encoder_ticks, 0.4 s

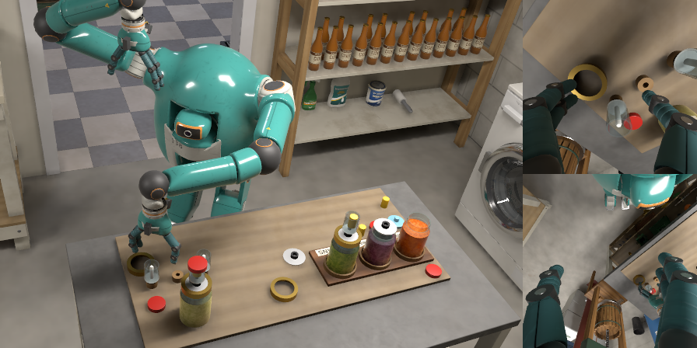R joints 130 60 -51 106 136 -116 3, 282 -115 398, 0 0 -100, 0 100 0, 126, tips 0 -75 146, 12 74 147, -12 74 147. L joints 103 39 -78 65 -84 89 136, 583 102 82, -1 0 -100, 3 100 0, 91, tips 0 54 145, 12 -53 147, -12 -54 147. Torso joints 463. Base. Camera 1560 622 1259, -75 -20 -63, -34 94 10
3522,2731,1464,3257,3591,733,2083,126,0,-75,146,12,74,147,-12,74,147,3215,2491,1160,2789,1097,3058,3594,91,0,54,145,12,-53,147,-12,-54,147,463,0,0,2048

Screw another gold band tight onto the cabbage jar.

3522,2732,1464,3257,3591,734,2083,126,0,-75,146,12,74,147,-12,74,147,3208,2415,1148,2726,1082,3033,3673,91,0,55,146,12,-53,147,-12,-54,147,463,0,0,2048
